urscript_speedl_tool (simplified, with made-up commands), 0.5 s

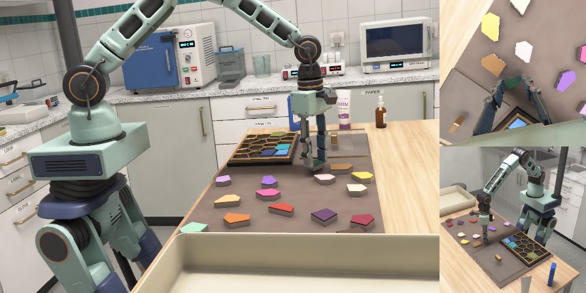R 207 390 1171, 0 100 0, -77 0 -64, 44. Base. Camera 447, -3 27 96, 99 12 0

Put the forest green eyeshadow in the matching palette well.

speedl(in_tool([-0.104, -0.079, -0.062, 0.01, 0.00, -0.27]), a=5)
rq_move(178)
set_base([0.000, 0.000, 0.000])
